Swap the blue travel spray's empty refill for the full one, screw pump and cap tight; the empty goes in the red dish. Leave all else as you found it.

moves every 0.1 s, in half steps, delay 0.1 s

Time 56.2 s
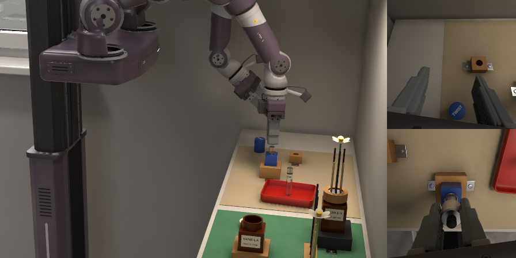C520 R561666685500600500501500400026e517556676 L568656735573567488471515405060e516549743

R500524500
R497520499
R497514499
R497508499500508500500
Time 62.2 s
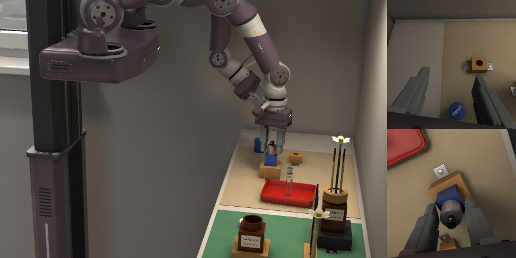C520 R561674685499600500407499538038e518562676 L568656735573567488471515405060e516549743

R497498499500388500500
R497498499500390500500
R497498499499390498500
R497498499499390498500
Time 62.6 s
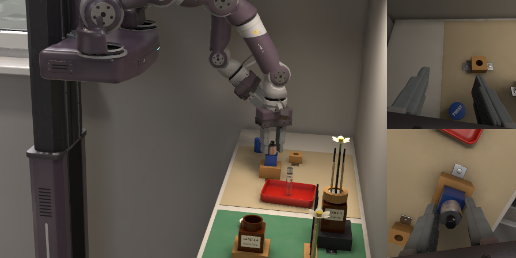C520 R561674685499600500410499457038e518562676 L568656735573567488471515405060e516549743

R497498499500388500500
R499498498500388500500
R499498498499398498500
R497498499499436498500
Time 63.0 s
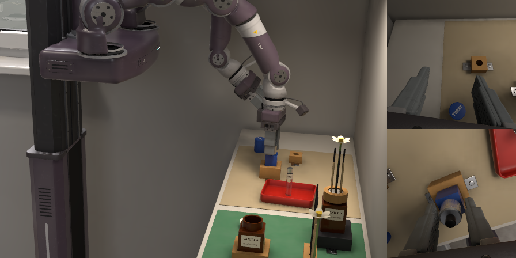C520 R561674685500600500472500404038e518562676 L568656735573567488471515405060e516549743

R497498499500476500500
hold
R497498499500502500462
hold
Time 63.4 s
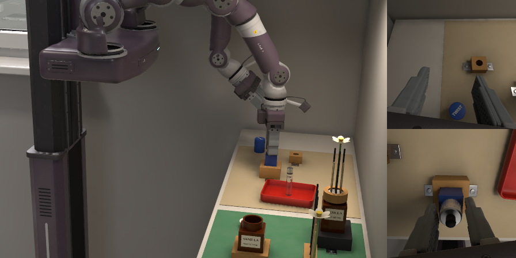C520 R561674685500600500501500400038e518562676 L568656735573567488471515405060e516549743

hold
hold
R497498499500508500500
R497498499500546500500
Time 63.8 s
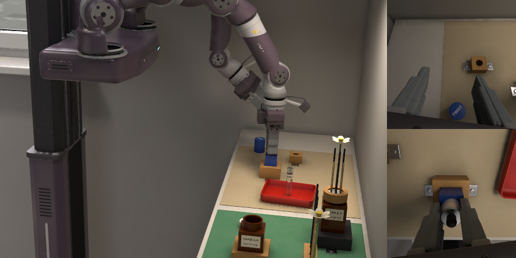C520 R561674685500600500500500400026e518562676 L568656735573567488471515405060e516549743

R497498499502588499500
R498498497502606499500
R499498498501610502500
R499498498501612502500
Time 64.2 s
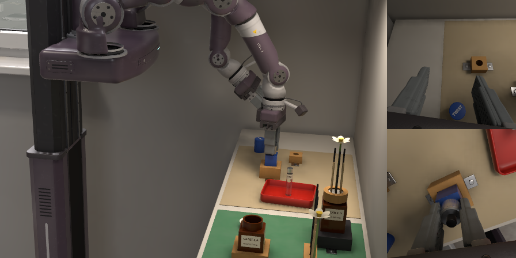C520 R560674685500600500448500414026e518562676 L568656735573567488471515405060e516549743

R498498497500612500500
R496498498500610500500
R496498498500610500500
R496498498500610500500
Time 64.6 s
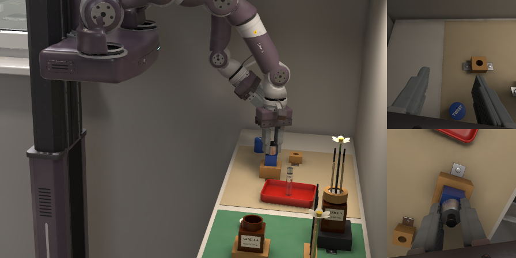C520 R561674685500600501402500481026e518562676 L568656735573567488471515405060e516549743

R498498497500612500500
R498498497500612500500 L496502498502500506500
R499498498500610500500 L493508497503502512500
R499498498500610500500 L491514497505502518500
